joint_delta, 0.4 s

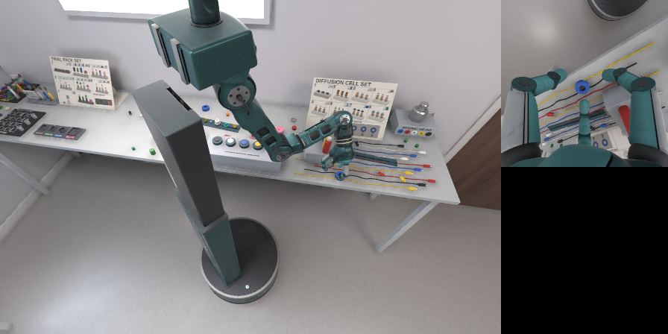R joints 19 21 91 -42 -108 -103, 442 -200 136, 0 0 -100, 36 93 0, 63, tips 0 -40 153, 34 20 152, -34 20 153. Torso joints 835. Base. Camera -224 -498 986, 36 51 -79, 79 -61 -3

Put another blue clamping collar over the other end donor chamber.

R502498505501500498501t500500500i500500500m500500500 B519500521
